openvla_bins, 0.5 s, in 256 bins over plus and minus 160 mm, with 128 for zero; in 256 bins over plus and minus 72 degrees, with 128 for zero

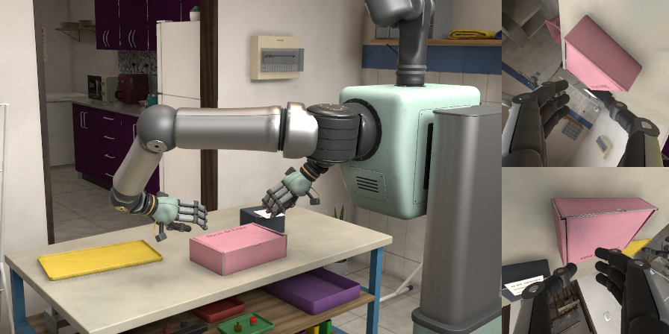R 72 132 1752, -65 72 24, -54 -21 -82, 27, tips 0 -22 144, 23 23 146, 0 23 146, -23 23 146. L -159 160 1624, 72 36 59, -69 41 60, 53, tips 0 38 145, 23 -34 147, 0 -32 147, -23 -32 147. Base. Camera 1484, 1 -98 -21

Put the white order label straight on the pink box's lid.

156 126 161 106 178 164 60 128 129 128 128 128 128 128 128 129 128 128 128 133 125 147 161 161 187 71 128 123 128 128 135 128 128 134 128 128 133 128 128 128 128
